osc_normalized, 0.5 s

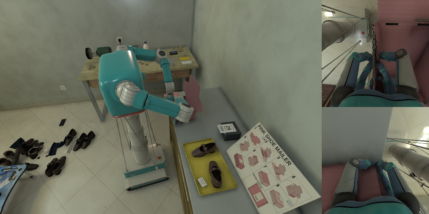R 341 -132 841, -12 -9 -99, -70 71 2, 8, tips 0 -14 121, 5 0 122, 0 7 121, -12 0 118. L 337 13 886, 0 -1 -100, 69 72 0, 15, tips 0 19 118, 9 0 117, 0 -10 117, -8 0 116. Base. Camera 53 -998 1842, 14 73 -67, 97 -25 -6

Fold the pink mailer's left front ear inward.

[0.000, 0.000, 0.000, 0.000, 0.000, 0.000, 0.86, 0.000, -0.015, 0.005, 0.029, 0.000, 0.016, 0.000, 0.028, 0.013, -0.026, 0.000, 0.010, 0.000, 0.000, 0.000, 0.000, 0.000, 0.000, 0.99, 0.000, 0.000, 0.000, 0.000, 0.000, 0.000, 0.000, 0.000, 0.000, 0.000, 0.000, 0.000, 0.000, 0.000, 0.000]
